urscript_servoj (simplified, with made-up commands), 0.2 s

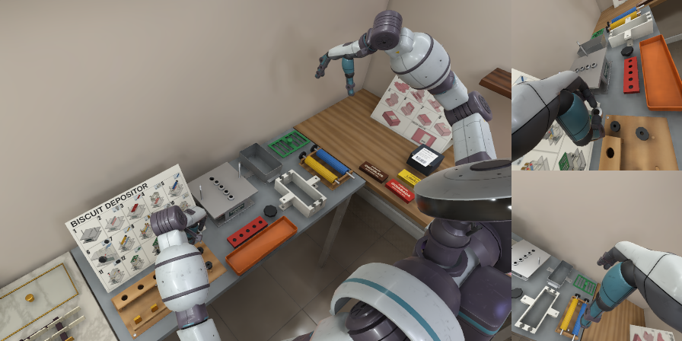R joints 92 64 -46 112 -107 98 -140, 623 -356 1396, 0 0 -100, 100 0 0, 119, tips 21 -14 152, 30 130 154, 6 130 155. L joints 37 33 -16 99 63 -85 -36, 670 234 958, 0 1 -100, -50 87 1, 9, tips 25 -37 133, 26 -78 136, 8 -54 88. Torso joints 554. Base. Camera 27 564 2052, 50 -47 -73, -66 -75 4
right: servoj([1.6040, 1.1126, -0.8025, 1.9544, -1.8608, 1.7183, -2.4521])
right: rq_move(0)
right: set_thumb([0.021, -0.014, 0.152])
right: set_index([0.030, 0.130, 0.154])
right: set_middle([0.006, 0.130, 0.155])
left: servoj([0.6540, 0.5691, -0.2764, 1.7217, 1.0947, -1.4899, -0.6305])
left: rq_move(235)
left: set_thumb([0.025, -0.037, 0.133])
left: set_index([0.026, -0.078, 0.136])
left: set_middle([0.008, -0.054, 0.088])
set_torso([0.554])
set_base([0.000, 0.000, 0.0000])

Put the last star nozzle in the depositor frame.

right: servoj([1.6046, 1.1132, -0.8016, 1.9562, -1.8602, 1.7183, -2.4509])
left: servoj([0.6969, 0.4996, -0.3254, 1.7346, 1.0330, -1.5053, -0.5613])
left: rq_move(255)
left: set_thumb([0.025, -0.044, 0.130])
left: set_index([0.028, -0.070, 0.133])
set_base([0.000, 0.000, 0.0001])
